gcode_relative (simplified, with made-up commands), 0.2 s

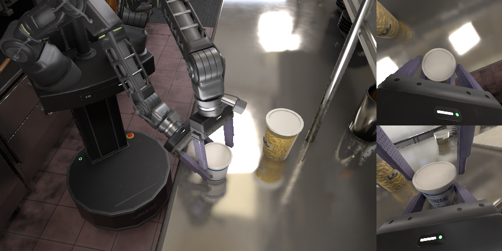R 686 105 33, 85 31 -42, 34 -94 0, 76. L 691 107 94, 21 4 -98, 18 -98 0, 94. Camera 1074 -244 728, -58 39 -72, 56 83 -1

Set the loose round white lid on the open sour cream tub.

T1 G91 G1 X0.0 Y0.0 Z0.0 A0.0 B0.0 C0.0 S74.3
T2 G91 G1 X0.0 Y0.0 Z0.0 A0.0 B0.0 C0.0 S105.3
